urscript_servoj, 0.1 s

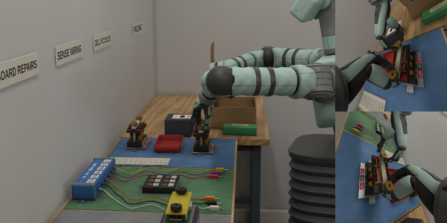R joints 92 48 -77 96 101 -56 21, 543 -14 105, 0 -2 -100, 46 89 -2, 25, tips 13 22 104, 20 59 105, 5 59 105. L joints 91 62 -79 117 79 -64 70, 514 89 105, 0 1 -100, -84 55 1, 27, tips 14 -21 104, 19 -60 105, 6 -61 105. Torso joints 188. Base. Camera -158 1972 588, 39 -90 -21, -92 -39 -2
servoj([1.6142, 0.8398, -1.3449, 1.6707, 1.7697, -0.9733, 0.3599]) # right
rq_move(176) # right
set_thumb([0.013, 0.022, 0.104]) # right
set_index([0.020, 0.059, 0.105]) # right
set_middle([0.005, 0.059, 0.105]) # right
servoj([1.5866, 1.0830, -1.3828, 2.0388, 1.3711, -1.1169, 1.2188]) # left
rq_move(171) # left
set_thumb([0.014, -0.021, 0.104]) # left
set_index([0.019, -0.060, 0.105]) # left
set_middle([0.006, -0.061, 0.105]) # left
set_torso([0.188])
set_base([0.000, 0.000, 0.0000])

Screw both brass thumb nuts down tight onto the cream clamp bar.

servoj([1.5381, 0.7405, -1.1997, 1.4230, 2.2263, -1.2303, -0.3585]) # right
rq_move(170) # right
set_thumb([0.013, 0.020, 0.103]) # right
set_index([0.020, 0.060, 0.105]) # right
servoj([1.6767, 0.9750, -1.4546, 2.0685, 1.3715, -1.5200, 1.9627]) # left
rq_move(164) # left
set_thumb([0.013, -0.019, 0.104]) # left
set_base([0.000, 0.000, -0.0002])
